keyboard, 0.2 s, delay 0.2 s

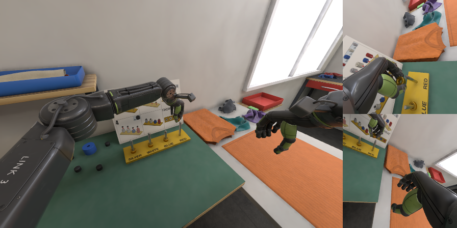R 300 264 267, 0 100 -1, -8 1 100, 49, tips 14 15 124, 21 79 125, 4 79 125, -13 80 122, -28 81 110. L 35 349 523, 0 100 -1, -44 -1 -90, 19, tips 15 -30 124, 21 -62 125, 4 -65 126, -12 -58 122, -28 -60 109. Base. Head 0 32. Camera 495, 0 52 85, 100 0 0

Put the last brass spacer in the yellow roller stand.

L> d3 f4 w2 x15
